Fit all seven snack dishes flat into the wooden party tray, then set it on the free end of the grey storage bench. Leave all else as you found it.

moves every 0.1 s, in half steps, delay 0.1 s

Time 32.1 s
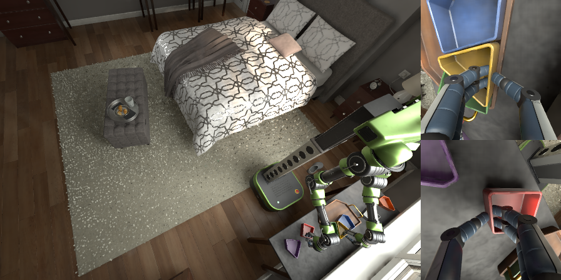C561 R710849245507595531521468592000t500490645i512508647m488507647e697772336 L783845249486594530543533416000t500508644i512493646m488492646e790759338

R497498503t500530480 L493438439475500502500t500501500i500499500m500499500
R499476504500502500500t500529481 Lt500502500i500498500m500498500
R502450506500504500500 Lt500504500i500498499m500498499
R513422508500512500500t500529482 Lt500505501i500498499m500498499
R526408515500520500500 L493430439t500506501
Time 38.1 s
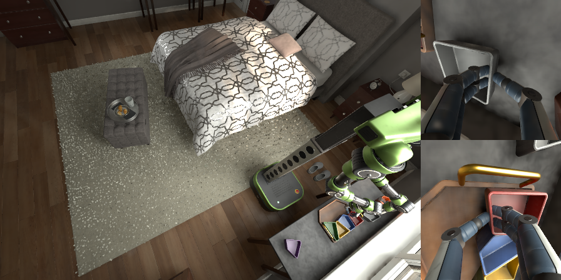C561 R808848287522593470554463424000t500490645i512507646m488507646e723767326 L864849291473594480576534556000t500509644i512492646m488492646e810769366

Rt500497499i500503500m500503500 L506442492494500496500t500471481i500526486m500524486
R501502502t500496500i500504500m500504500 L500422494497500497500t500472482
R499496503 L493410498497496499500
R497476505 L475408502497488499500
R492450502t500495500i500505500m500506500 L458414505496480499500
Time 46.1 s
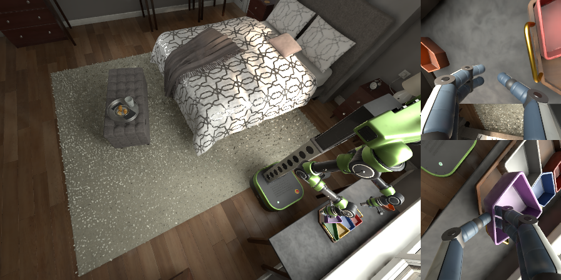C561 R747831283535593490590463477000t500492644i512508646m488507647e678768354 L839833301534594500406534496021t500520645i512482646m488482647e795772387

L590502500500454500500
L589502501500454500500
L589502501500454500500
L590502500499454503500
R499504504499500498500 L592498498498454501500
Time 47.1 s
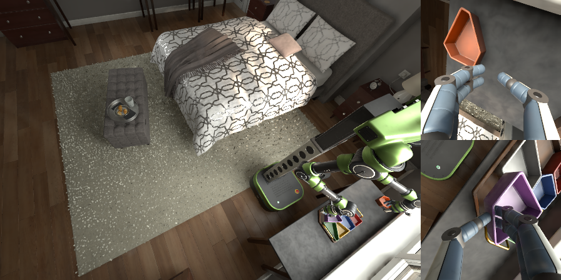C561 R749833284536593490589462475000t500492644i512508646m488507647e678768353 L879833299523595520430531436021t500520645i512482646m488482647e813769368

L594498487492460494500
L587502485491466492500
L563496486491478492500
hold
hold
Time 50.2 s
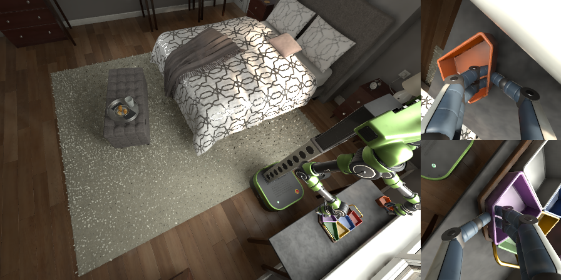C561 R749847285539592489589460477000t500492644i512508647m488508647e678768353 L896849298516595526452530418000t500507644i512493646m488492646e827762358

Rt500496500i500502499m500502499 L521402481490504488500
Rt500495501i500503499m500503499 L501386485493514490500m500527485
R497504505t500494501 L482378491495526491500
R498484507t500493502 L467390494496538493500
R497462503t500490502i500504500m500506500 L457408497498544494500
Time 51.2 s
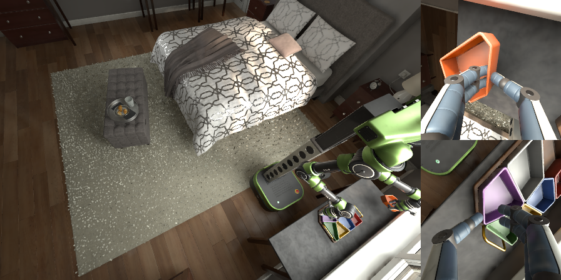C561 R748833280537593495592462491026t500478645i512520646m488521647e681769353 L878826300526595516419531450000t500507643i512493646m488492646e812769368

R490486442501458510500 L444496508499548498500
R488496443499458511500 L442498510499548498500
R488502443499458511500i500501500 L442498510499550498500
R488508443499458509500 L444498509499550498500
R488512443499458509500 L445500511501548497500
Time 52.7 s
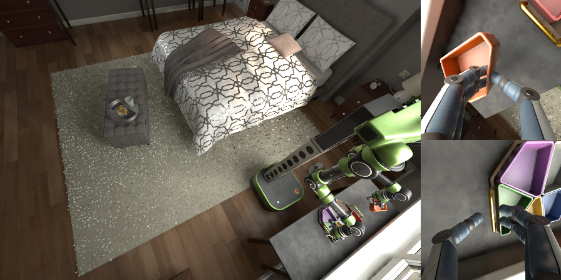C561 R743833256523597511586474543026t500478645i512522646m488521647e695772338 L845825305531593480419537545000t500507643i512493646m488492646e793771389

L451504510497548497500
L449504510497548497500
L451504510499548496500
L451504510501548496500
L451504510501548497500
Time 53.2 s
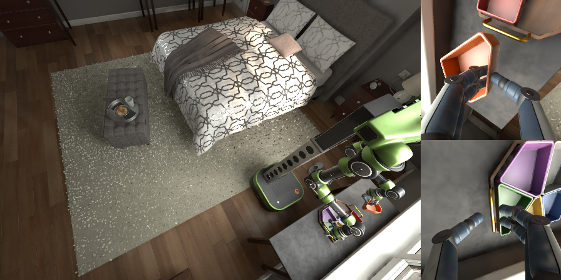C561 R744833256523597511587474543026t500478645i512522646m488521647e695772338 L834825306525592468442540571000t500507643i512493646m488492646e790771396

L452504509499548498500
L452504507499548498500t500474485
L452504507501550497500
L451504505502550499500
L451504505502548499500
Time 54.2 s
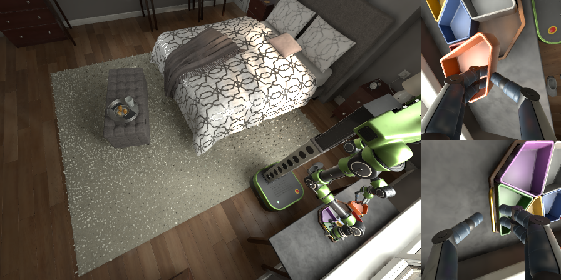C561 R744833256523597511587474543026t500478645i512522646m488521647e695772338 L814826307500593462505538593000t500507644i512493646m488492646e792769404

L452520501504546501500
L458532501504540499500
L469542502502530499500
L482536504
hold
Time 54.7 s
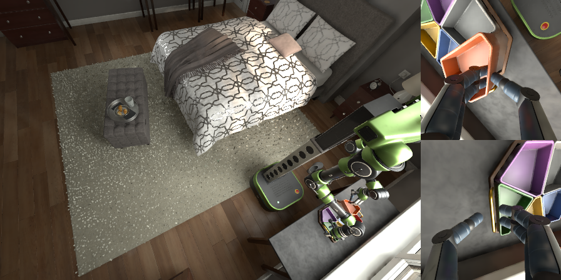C561 R743833256523597511587474543026t500478645i512522646m488521647e695772338 L805832306489594467533535588000t500507644i512493646m488492646e794770403

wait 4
L495504504
L492506507i500528483m500528483
hold
L494506506
hold
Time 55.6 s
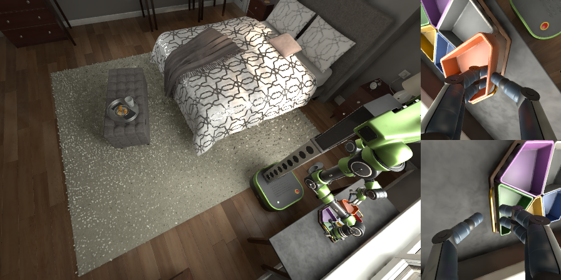C561 R743833256523597511587474543026t500478645i512522646m488521647e695772338 L805833307488594467533535588000t500507644i512493646m488493646e795770404

hold
hold
L496506506497500503500
L496510508
L496514508497500503500
L496516506
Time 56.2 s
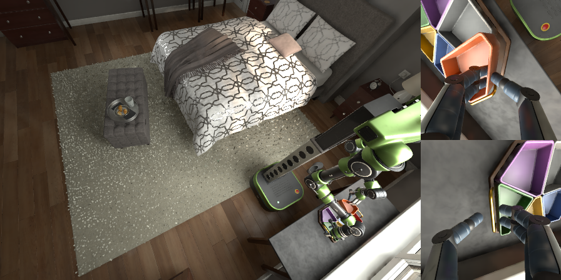C561 R744833256523597511587474543026t500478645i512522646m488521647e695772338 L805835307487593466533536587000t500508644i512493646m488493646e794769405

L495518504
L495522504
L497526503
L497530503
L497534503
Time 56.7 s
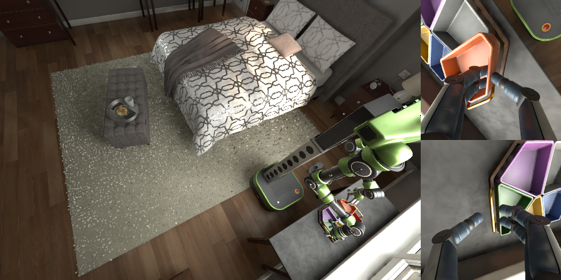C561 R743833256523597511587474543026t500478645i512522646m488521647e695772338 L804839307487593466533536587000t500508644i512493646m488493646e794769404

L497536503t500475485
L497536503
L495532504
L495528504
L495522504t500481490i500522488m500522488
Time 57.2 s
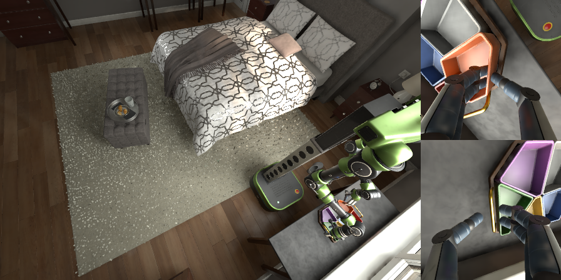C561 R744833256523597511587474543026t500478645i512522646m488521647e695772338 L804845307487593466532537587000t500508644i512493646m488493646e794770403

L497516503t500493497i500508497m500508497
L497510503t500501500i500499500m500499500
Lt500502500i500498500m500498500
Lt500504500i500498499m500498499
Lt500505500i500497499m500497499
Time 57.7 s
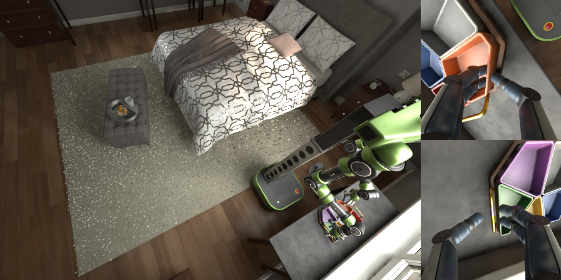C561 R743833256523597511587474543026t500478645i512522646m488521647e695772338 L804847307487593466533537587001t500508643i512490647m488490647e794770403

L497504505t500508502i500495499m500495499
L497484505t500510503i500495500
L499460504500502500500t500514503i500494500m500495500
L508442499502512499500t500516502i500493500m500493500
L518438492504522499500t500506500i500494500
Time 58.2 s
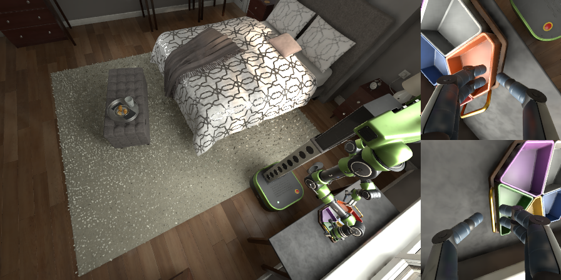C561 R744833256523597511587474543026t500478645i512522646m488521647e695772338 L805841307486593466534537587023t500523646i512482646m488483646e794770404

L527452487505532496500t500501500
L534470483505540496500t500497500m500498501
L538486480505542496500
L538494480505544496500
L538498480504544494500
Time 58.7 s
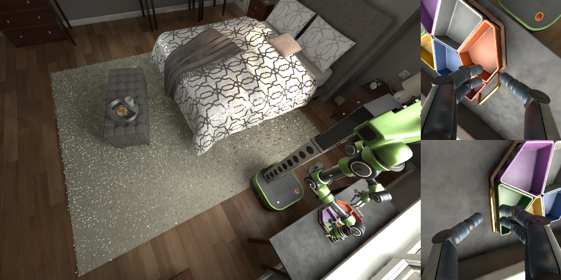C561 R744833256523597511587474543026t500478645i512522646m488521647e695772338 L812834303479594475558533575027t500523646i512479646m488478647e794771397

L538502481504544494500
L538504480504542492500
L538506480504542492500
L538504480504542492500
L536502482503542495500
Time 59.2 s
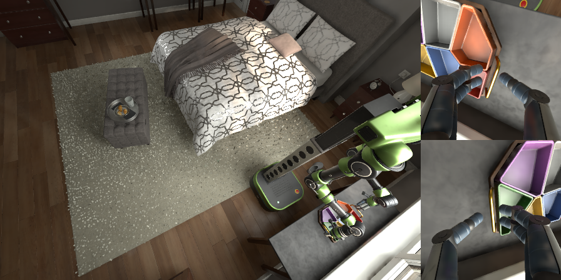C561 R743833256523597511587474543026t500478645i512522646m488521647e695772338 L820834299477596484578528556027t500523646i512478647m488478647e794771390

L524502488501528496500
L511502496
L501504502499504498500
hold
L497504503
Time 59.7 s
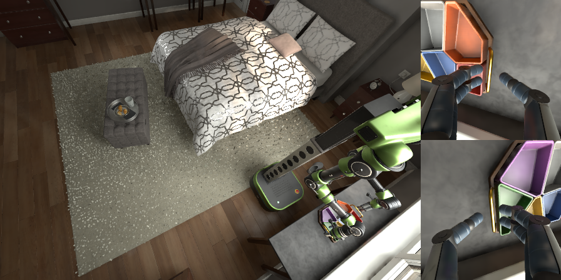C561 R743833256523597511587474543026t500478645i512522646m488521647e695772338 L825833296476597489587526543027t500523646i512478647m488478647e795772386

R499506504 L497506503
R502520506 L494518500
R506534506 L491532499
R509544508 L489542497
R509544508 L489544499
R506538506 L489538499
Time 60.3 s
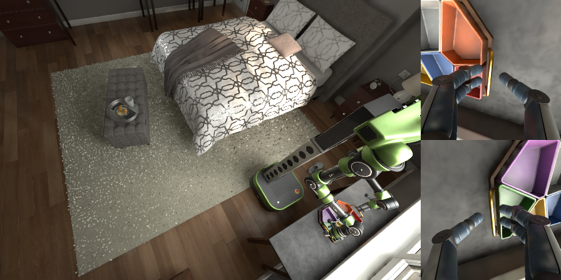C561 R744837257523597511587474543026t500478645i512522646m488521647e695772338 L824837296476597489587526543027t500523646i512478646m488478647e796772386

R504528507t500503500i500497500m500496500 L492530501t500496500i500504500m500505500
R502520506500500500500t500504500i500496500m500495500 L494520500t500495500i500505500m500506500
R502512506t500504500m500495500 L494512502t500495500m500506500
Rt500504500i500496500m500495500 L494508502t500495500i500505500m500506500
R502506506t500504500i500496500m500495500 Lt500495500i500505500m500506500
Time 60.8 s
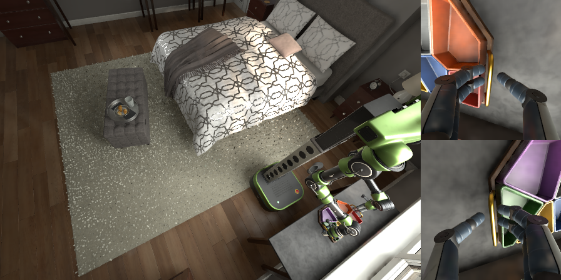C561 R746843257523597511587474543019t500482645i512518646m488517647e696772337 L822843295476597489587526543017t500518646i512483647m488484647e796772385

Rt500504500m500495500 L497506503t500495500i500505500m500506500
R501506504t500504500i500496500m500495500 L497506503t500495500i500505500m500506500
R499508504t500504501i500496501m500495500 L496508501t500495500i500505500m500506500
R501508504t500504501m500495500 Lt500495500i500505500m500506500
Rt500505500i500496500m500495500 L496506501t500495500i500505500
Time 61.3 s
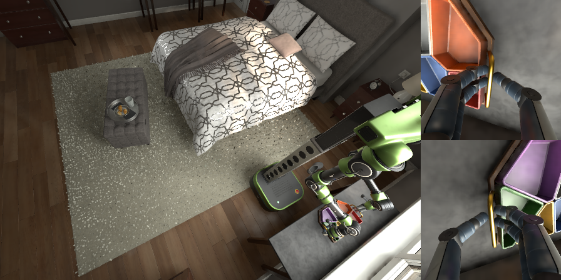C561 R746844258523597511587474543006t500488646i512512646m488510647e696772337 L822844295476597489587526543002t500510646i512490647m488493647e796772385

R501506504t500506500i500495500m500495500 L495506504t500496500i500505500
Rt500505500i500495500 Lt500492497i500506498m500507497
Ri500495500 Lt500482490i500514493m500515492
Rt500505498i500497499m500496499 Lt500472481i500522487m500525486
R499502504t500511495i500493497m500491496 L499500503t500477485i500517490m500520489
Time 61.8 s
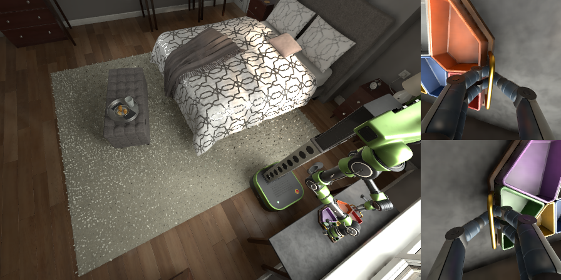C561 R746844258523597511587474543000t500494646i512506647m488505647e696772337 L822844295476597489587526543000t500504644i512498645m488499646e796772385

R499492504t500515492i500490495m500488494 L496490501t500472480i500521487m500524485
R498478507t500520488i500486492m500483491 L497474503i500520488
R499458509t500521487i500486492m500483491 L496454506499500498500m500523486
R500440513t500530478i500479487m500476485 L497440511
R500428519 L497430518
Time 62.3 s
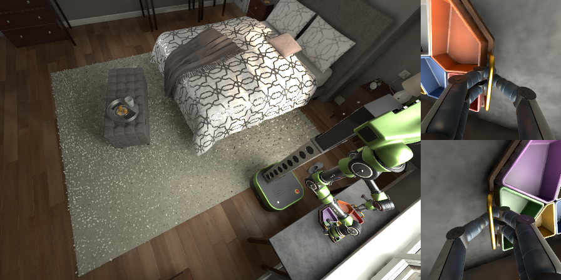C561 R746840258523597512587474543000t500497645i512502644m488501645e695772338 L822840295477597489587526543000t500502643i512500644m488501645e795772386

R498432526500502500500 L497432524
R498444532 L498444528
R498462534 L497460530500502500500
R500478525 L497478524
hold
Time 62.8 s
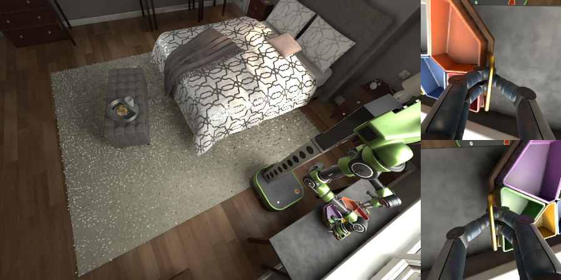C561 R746828263523597511587474542000t500498643i512501644m488500645e693771341 L822828299477597489587526542000t500502643i512500644m488501645e794771390

hold
hold
hold
B498498495
B495495487
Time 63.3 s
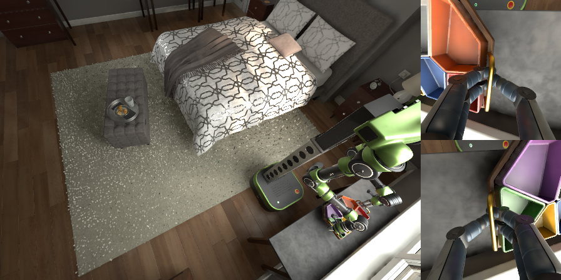C561 R746827264523597512587474542000t500498643i512501644m488499645e692771342 L822827301477597489587526542000t500502643i512500644m488501645e794771391

B492491478
B488487469
B485483459
B481480450
B478478443
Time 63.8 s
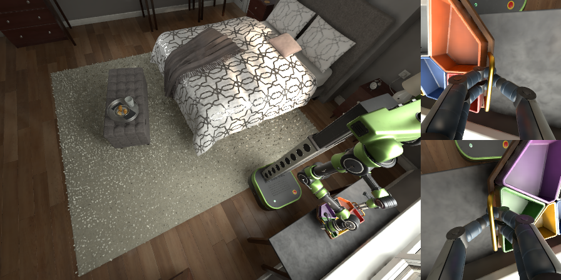C561 R729827266524597509590474534000t500498643i512501644m488499645e682771348 L808827296476597491590526534000t500502643i512500644m488502645e788771389

B476476437
B474473431
B471471425
B469470421
B468469418
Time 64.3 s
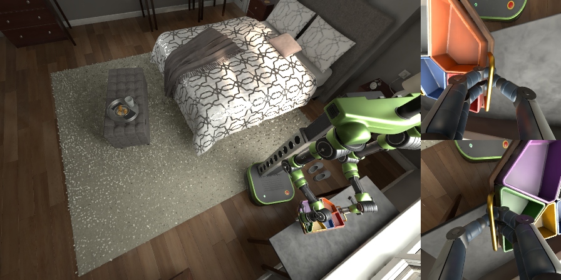C561 R686827277526597503596474512000t500498643i512501644m488499645e660771369 L769827288474597497596526512000t500502643i512500644m488502645e772771383

B467468417
B467468416
B467468416
B465468413
B457471406
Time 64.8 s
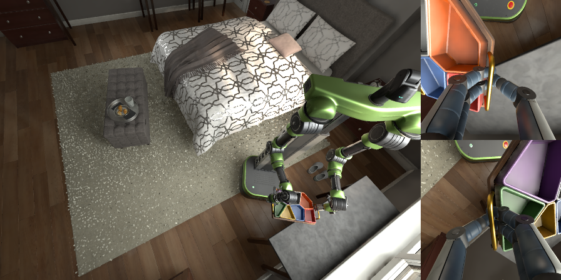C561 R636825309524597495595475482000t500498643i512501644m488499645e634771405 L719826293473596504594527481000t500502643i512500644m488502645e744771380

B459477412
B470475422
B479473435
B483475442
B485478448
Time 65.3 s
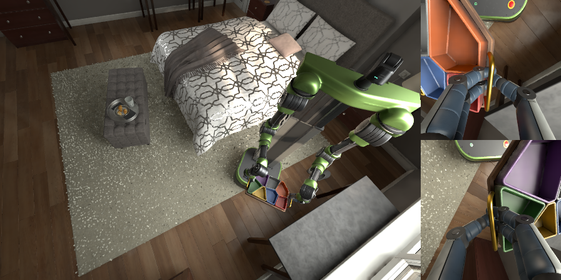C561 R602827349524596488586473457000t500498643i512501644m488499645e631771437 L677827312477597511586525457000t500502643i512500644m488502645e730772385

B487483454
L500502487 B488487463
B491491473
B493494484
B496498492
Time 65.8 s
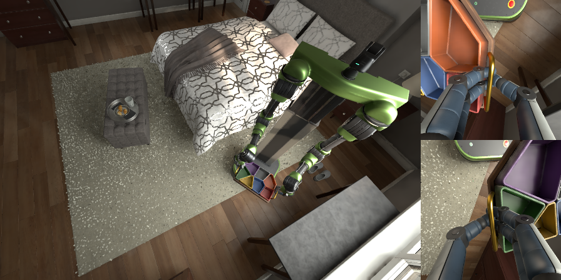C561 R586828372521597485579474444000t500498643i512501644m488499645e627772453 L655828323479597515579526444000t500502643i512500644m488502645e717772388

hold
hold
hold
hold
hold
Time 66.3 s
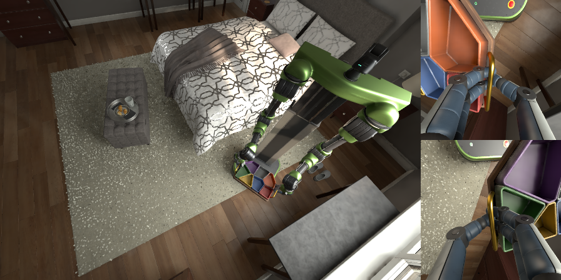C561 R587827374521597485578474443000t500498643i512501644m488499645e629771457 L655827325479597515578526443000t500502643i512500644m488502645e718772389

hold
hold
hold
hold
hold
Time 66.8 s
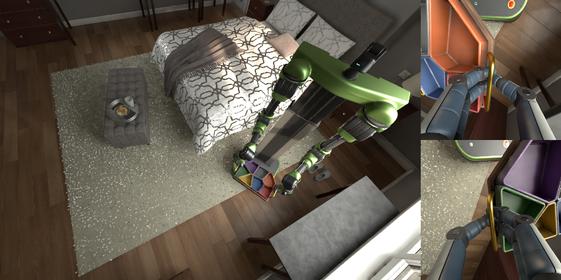C561 R586827374521597485578474443000t500498643i512501644m488499645e628772456 L654827325479597515578526443000t500502643i512500644m488502645e718772389

hold
R501492504 L503492503
B502500499
B504499498
R497498505 B507498497
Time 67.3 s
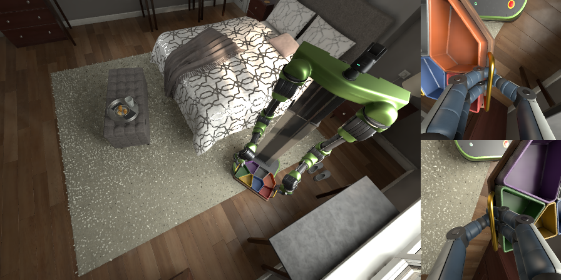C561 R586827374521597485578474443000t500499643i512501644m488499645e628772456 L655827325479597515578526443000t500502643i512500644m488502645e718772389

B510497497
B514497496
Rt500527481 B517496494
B519496492
B520496491
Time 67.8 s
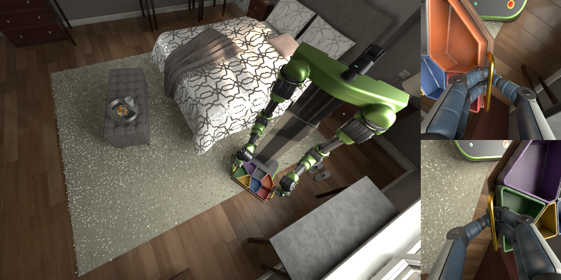C561 R580827372520597485577474441000t500499643i512501644m488499645e622771453 L647827321479597516577526441000t500502643i512500644m488502645e710772384

B522496490
B525495489
B527494488
B529493487
B532492485
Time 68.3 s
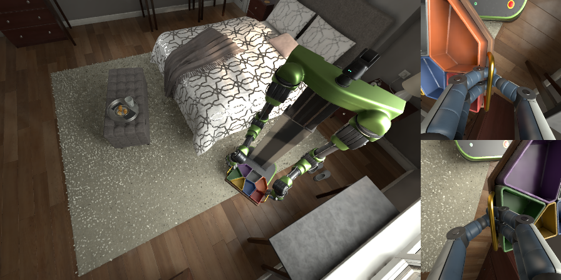C561 R568826368520597484574474438000t500499643i512501644m488499645e613771447 L633827314480597516574526438000t500502643i512500644m488502645e698772374

B535491484
B537490484
B539490483
B541489482
B543489481
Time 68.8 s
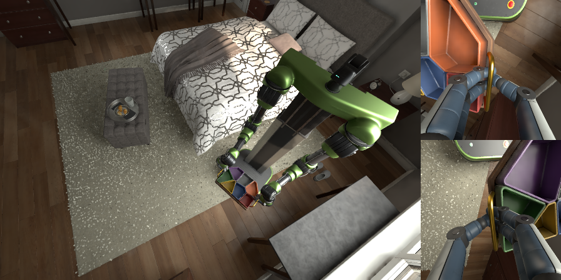C561 R548826362519597483570474434000t500499643i512501644m488499645e599771439 L610827305481597518570526434000t500502643i512500644m488502645e679772360

B548487483
B550486481
B550485478
B550486477
B551487475
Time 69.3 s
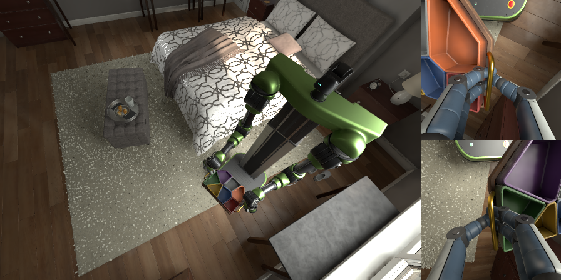C561 R524827357518597481566474429000t500499643i512501644m488499645e582771431 L582827296483597519566525429000t500502643i512500644m488502645e657772348

B551488473
B552488473
B554487473
B557486474
B560484474
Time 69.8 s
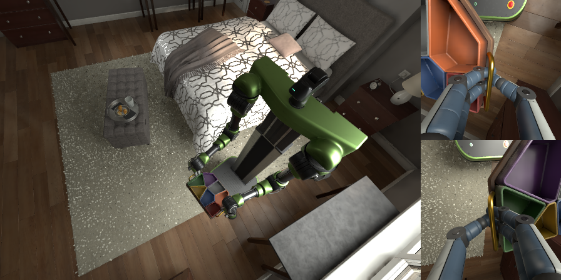C561 R494826354515597480558474423000t500499643i512501644m488499645e554771420 L545827286484597521558526423000t500502643i512500644m488502645e620772329

B562483474
B563482473
B563482472
L501498504 B563480470
B565476469
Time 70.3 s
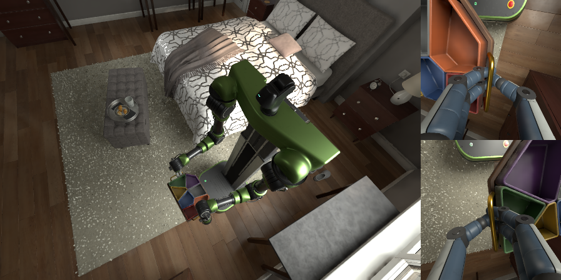C561 R461827353514596477551474418000t500499643i512501644m488499645e528772410 L506826281486597521551525417000t500502643i512500644m488502645e585772314

B569473469
B570475465
B568481468
B566486472
B564487472
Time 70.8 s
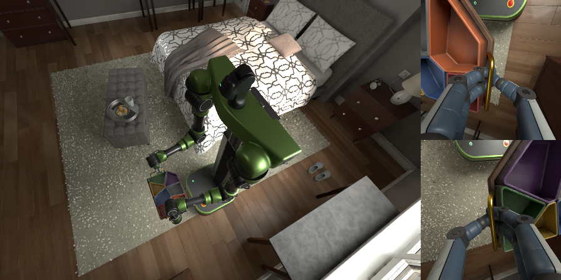C561 R425827358512596476542474413000t500499643i512501644m488499645e496772406 L462827282489597523542525413000t500502643i512500644m488502645e545772307

B563487472
B563485471
B564484471
B565482470
B566482470
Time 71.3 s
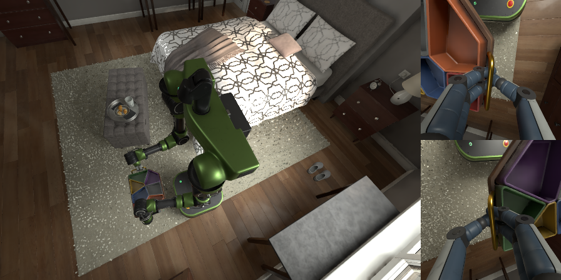C561 R392826362509597476532474409000t500499643i512501644m488499645e467772404 L421827283491597524532526409000t500502643i512500644m488502645e505772300

B566483470
B565483471
B564483471
B563483471
B563483471
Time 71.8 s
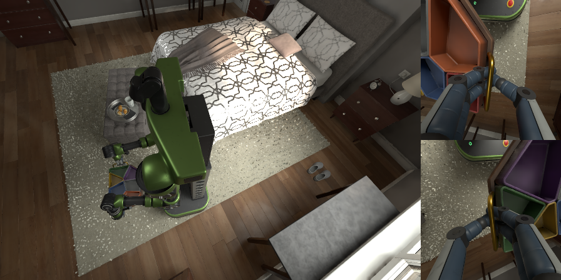C561 R353827374506597475521474406000t500499643i512501644m488499645e431772406 L372827291494597525521526406000t500502643i512500644m488502645e454772298

B562483472
B561484473
B560484473
B559485473
B558485474
